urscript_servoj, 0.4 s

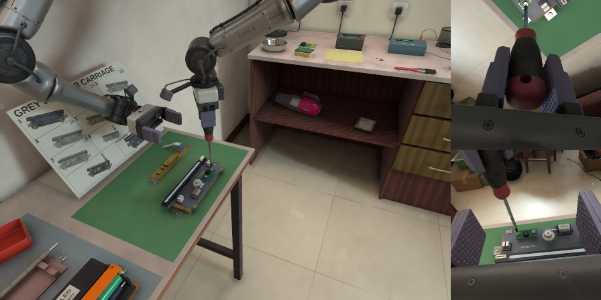R joints 17 51 -117 101 -99 -79 -49, 166 -211 190, 85 51 -9, 51 -86 0, 94. L joints 70 -13 -128 98 63 -62 -166, 234 -119 217, -1 0 -100, -93 36 0, 32. Torso joints 658. Base. Camera 847 -447 621, -68 42 -60, 55 83 -4
servoj([0.2893, 0.8863, -2.0402, 1.7612, -1.7283, -1.3780, -0.8541]) # right
rq_move(1) # right
servoj([1.2205, -0.2207, -2.2376, 1.7168, 1.0964, -1.0798, -2.9042]) # left
rq_move(167) # left
set_torso([0.658])
set_base([0.000, 0.000, 0.0000])

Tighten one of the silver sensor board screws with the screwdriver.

servoj([1.0727, -0.1178, -2.0864, 1.7235, 0.9852, -1.2509, -2.1606]) # left
rq_move(255) # left
set_base([0.000, 0.000, 0.0002])
